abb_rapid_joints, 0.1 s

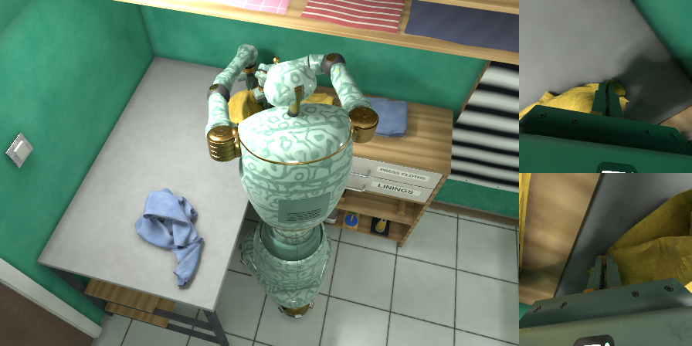R joints 101 1 -111 77 -108 81 -146, 503 34 19, 1 1 -100, -31 95 1, 6. L joints 84 4 -73 43 100 -106 -106, 638 89 17, 0 0 -100, 8 -100 0, 4. Torso joints 257. Base. Camera -790 221 1501, 54 -6 -84, -15 -99 -2
T_ROB_R: MoveAbsJ [101.3,1.4,-111.2,77.0,-108.3,81.2,-146.5], vmax, fine, tool0;
T_ROB_R: g_MoveTo 6.2;
T_ROB_L: MoveAbsJ [83.5,4.4,-72.5,42.7,100.3,-106.1,-105.6], vmax, fine, tool0;
T_ROB_L: g_MoveTo 3.5;
Set_torso [257.5];
Set_base [0.0,0.0,0.0];

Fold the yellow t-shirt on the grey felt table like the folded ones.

T_ROB_R: MoveAbsJ [102.1,1.8,-111.0,77.9,-108.0,81.6,-146.8], vmax, fine, tool0;
T_ROB_R: g_MoveTo 5.4;
T_ROB_L: MoveAbsJ [83.8,5.4,-72.4,44.8,101.2,-107.4,-103.1], vmax, fine, tool0;
T_ROB_L: g_MoveTo 5.3;
Set_base [0.1,-0.1,0.0];
